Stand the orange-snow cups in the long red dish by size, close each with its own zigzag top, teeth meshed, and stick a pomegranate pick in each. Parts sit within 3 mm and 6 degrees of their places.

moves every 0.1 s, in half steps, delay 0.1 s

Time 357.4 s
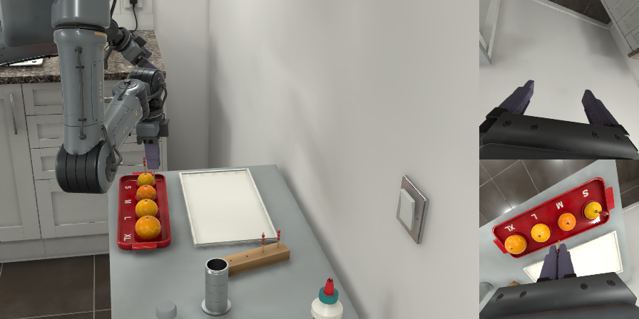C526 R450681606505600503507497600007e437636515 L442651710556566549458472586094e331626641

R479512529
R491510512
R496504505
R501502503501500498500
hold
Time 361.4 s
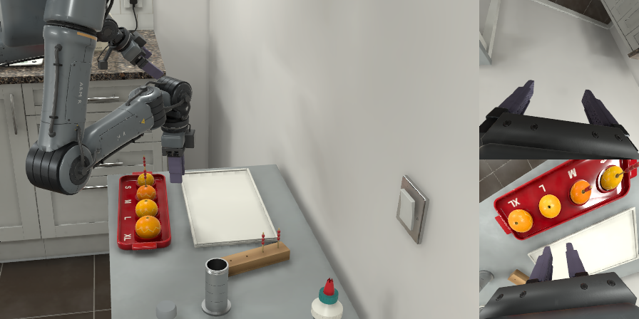C526 R473682587503600502507498600029e419634513 L442651710556566549458472586094e331626641

R582502432497500501500
R582502432
R582500434
R582500434499500502500
R582502434
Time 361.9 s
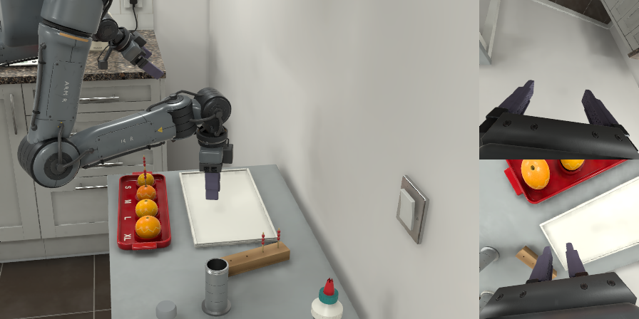C526 R493682571502600501507498600029e415636524 L442651710556566549458472586094e331626641

R583500437497500501500
R581502436
R573510439497500501500
R561518450
R536524471
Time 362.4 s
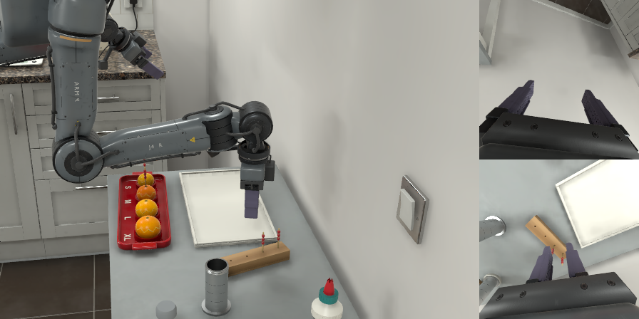C526 R516684551500600500507500600029e430639535 L442651710556566549458472586094e331626641

R515526488
R503520499
R500510500
R500504500
R500502500
